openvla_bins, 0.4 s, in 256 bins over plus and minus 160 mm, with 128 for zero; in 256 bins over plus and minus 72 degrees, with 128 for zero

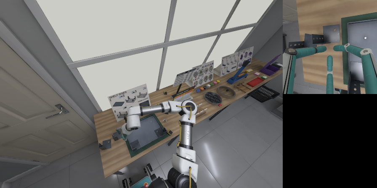R -166 338 796, -41 55 73, 90 38 22, 21, tips 0 -16 199, 15 8 199, -15 9 199. Base. Camera 957, 0 -66 -75

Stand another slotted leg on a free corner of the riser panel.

89 141 131 129 123 129 31 128 128 128 128 128 128 128 128 128 128 128 128
